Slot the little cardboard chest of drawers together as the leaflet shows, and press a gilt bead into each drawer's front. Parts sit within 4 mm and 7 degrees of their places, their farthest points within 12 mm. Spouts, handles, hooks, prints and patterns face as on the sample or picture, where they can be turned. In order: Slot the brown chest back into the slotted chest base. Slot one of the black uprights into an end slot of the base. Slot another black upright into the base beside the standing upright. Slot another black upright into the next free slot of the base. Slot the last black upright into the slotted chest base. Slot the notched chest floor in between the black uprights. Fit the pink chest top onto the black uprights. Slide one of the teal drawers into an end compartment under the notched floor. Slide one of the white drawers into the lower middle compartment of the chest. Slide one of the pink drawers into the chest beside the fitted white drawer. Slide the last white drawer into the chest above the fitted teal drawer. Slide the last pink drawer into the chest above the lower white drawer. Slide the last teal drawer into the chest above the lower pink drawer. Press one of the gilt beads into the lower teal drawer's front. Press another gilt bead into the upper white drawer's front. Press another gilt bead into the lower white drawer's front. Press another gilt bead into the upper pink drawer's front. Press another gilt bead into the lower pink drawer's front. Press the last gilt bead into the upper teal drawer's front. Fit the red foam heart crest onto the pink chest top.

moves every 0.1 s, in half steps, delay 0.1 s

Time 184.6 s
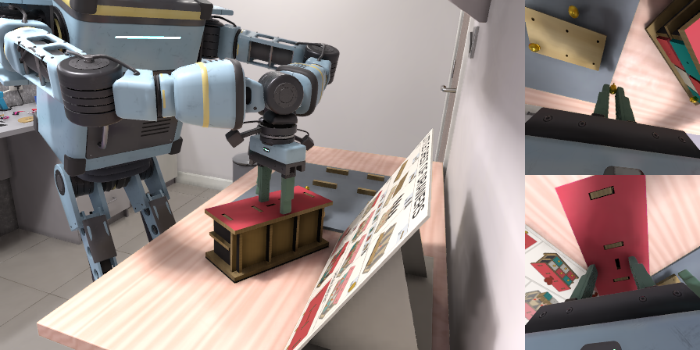C519 R510579436500600501441499580057e435523422 L504591481492600503460500408012e543518546

L491516450471528449500
L492516447468528452500
L491516445466528453500
L490514446463528454500
L487512445462530457500
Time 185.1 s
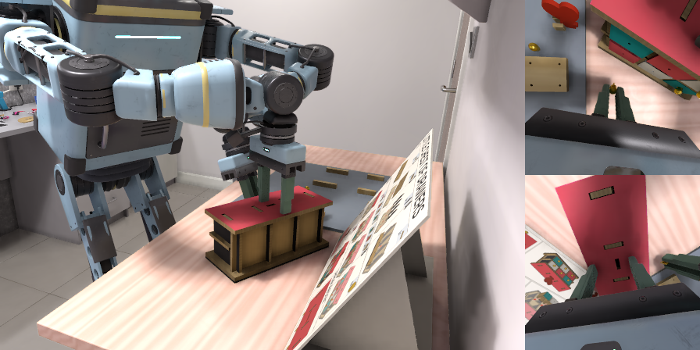C519 R510579436500600501441499580057e435523422 L501595468534590473438500422012e537521531

L485512446461528462500
L486510448461526466500
L492508458468520474500
L496508469478514483500
L500506483490508491500
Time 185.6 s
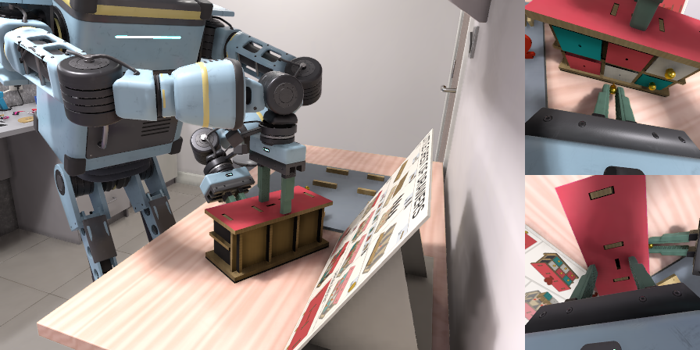C519 R510579436500600501441499580057e435523422 L497598454549560436421499439012e530529523

hold
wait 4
L502500499
hold
hold
L506500493500494500500
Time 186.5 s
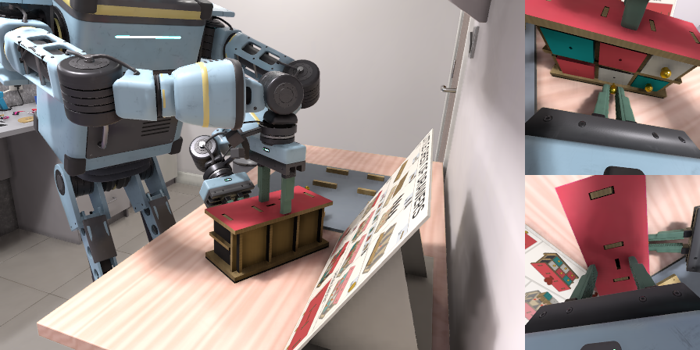C519 R510579436500600501441499580057e435523422 L497599452549555432419500442012e529530522

L508500488498488501500
L509500486
L509500486
L507500491
hold
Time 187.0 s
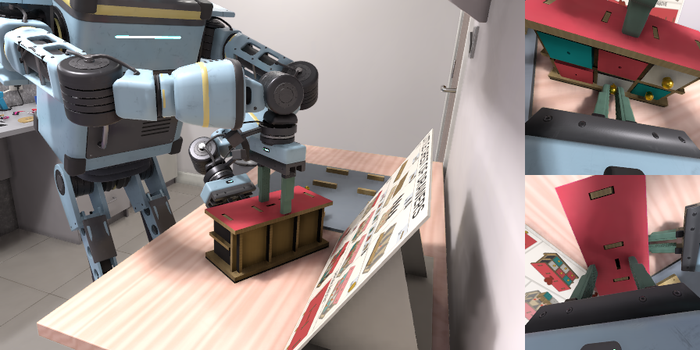C519 R510579436500600501441499580057e435523422 L499599449552555434422499437012e528531521

hold
hold
R500512500 L503500497e500494494
R500516500 L506500493
R497522503501500502500 L508502488
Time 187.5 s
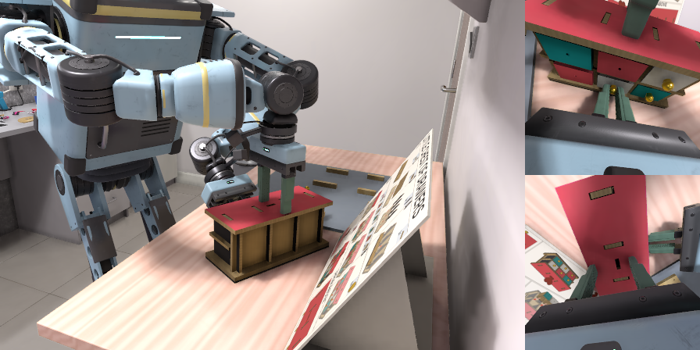C519 R510579436500600501441499580057e435523422 L500599449552554434422499437012e528530521

R494526507503500503500 L513500484
R491530510506500504500 L519500477500498500500
R490532513507500506500 L523500472
R491532514507500508500
hold
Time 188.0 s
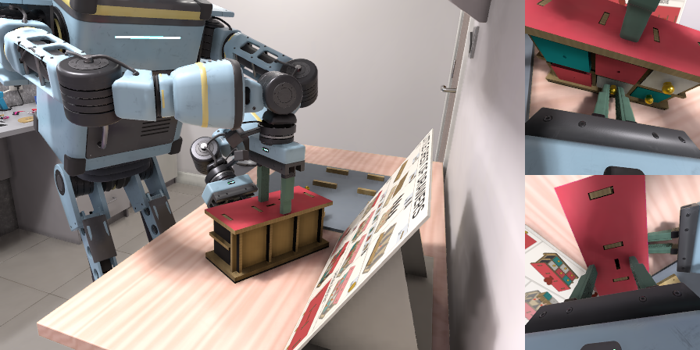C519 R510579437501600501441500581058e435523422 L500599448552556436422500437012e528530520

R493530509506500504500 L516500481
R496526506503500503500 L511500489
R498522501 L505500496
R501516497501500502500 L501502502
R501512497 L497502508
